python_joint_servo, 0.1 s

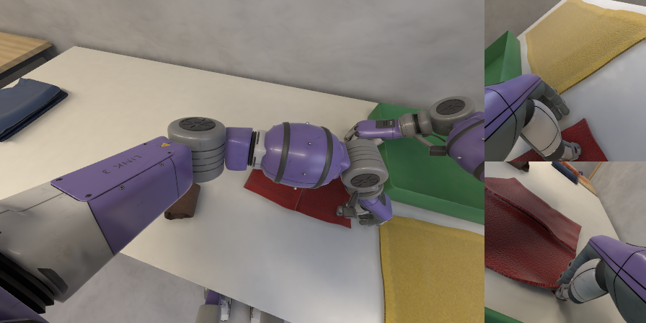R joints 76 58 -58 67 118 -66 -82, 525 -321 23, 4 13 -99, 31 94 13, 0, tips 16 42 125, 22 54 127, 2 48 125, -12 47 122. L joints 90 -12 -93 81 68 -56 -10, 304 -276 17, 2 7 -100, 21 97 7, 46, tips 15 -16 124, 21 -77 125, 4 -77 125, -13 -78 122. Torso joints 417. Base. Head 5 58. Camera 160 6 483, 53 5 -85, 9 -100 0
right.servo_j([1.324, 1.015, -1.006, 1.174, 2.055, -1.146, -1.429])
right.gripper.move(0.000)
right.move_thumb(0.016, 0.042, 0.125)
right.move_index(0.022, 0.054, 0.127)
right.move_middle(0.002, 0.048, 0.125)
right.move_ring(-0.012, 0.047, 0.122)
left.servo_j([1.565, -0.212, -1.629, 1.408, 1.192, -0.973, -0.176])
left.gripper.move(0.046)
left.move_thumb(0.015, -0.016, 0.124)
left.move_index(0.021, -0.077, 0.125)
left.move_middle(0.004, -0.077, 0.125)
left.move_ring(-0.013, -0.078, 0.122)
torso.move(0.417)
base.move(0.000, 0.000, 0.000)
head.move(0.088, 1.012)

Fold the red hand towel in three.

right.servo_j([1.323, 1.014, -1.006, 1.172, 2.056, -1.146, -1.430])
right.move_thumb(0.021, 0.084, 0.100)
right.move_index(0.018, 0.024, 0.111)
right.move_middle(0.006, 0.037, 0.118)
left.servo_j([1.565, -0.211, -1.629, 1.409, 1.191, -0.973, -0.176])
left.gripper.move(0.045)
left.move_thumb(0.015, -0.019, 0.124)
left.move_index(0.021, -0.075, 0.125)
left.move_middle(0.004, -0.075, 0.125)
left.move_ring(-0.013, -0.075, 0.122)
